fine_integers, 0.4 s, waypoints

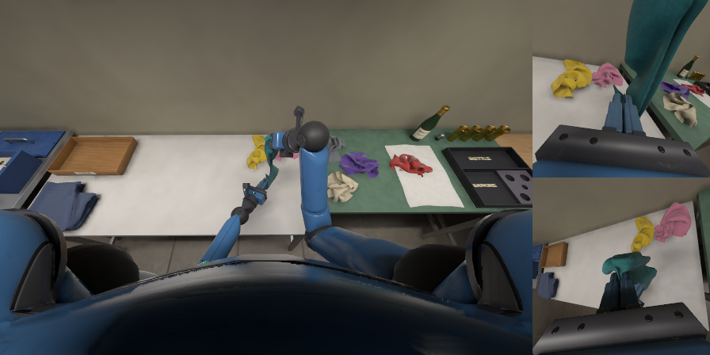R 514 -25 459, 53 39 -75, 19 -92 -35, 7. L 516 3 181, 85 -48 -23, -45 -88 18, 6. Base. Head 0 60. Camera 97 0 950, 50 0 -87, 0 -100 0
51403,-2546,45873,-26188,-1104,-8129,732,51565,273,18086,21513,-3538,16133,647,0,0,0,8,10480

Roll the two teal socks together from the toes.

51179,-2449,46158,-26136,-889,-8138,730,51709,182,18952,21776,-7027,17764,0,-4,-14,0,3,10480
